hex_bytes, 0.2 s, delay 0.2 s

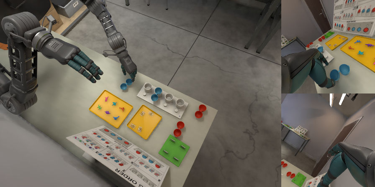R -200 474 324, 43 87 -26, 74 -50 -46, 96, tips 15 -12 123, 21 106 124, 4 106 125, -13 107 122. L -137 917 578, -8 99 -8, -70 0 72, 35, tips 15 -13 124, 15 -81 125, 6 -43 74, -10 -40 66. Base. Camera 995, -6 89 45, 100 7 0

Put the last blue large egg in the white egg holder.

80080080080080080000080080080080080080080080080080080080080A7F08B98058007E5A2F800800800800800800800800800800800800800800800
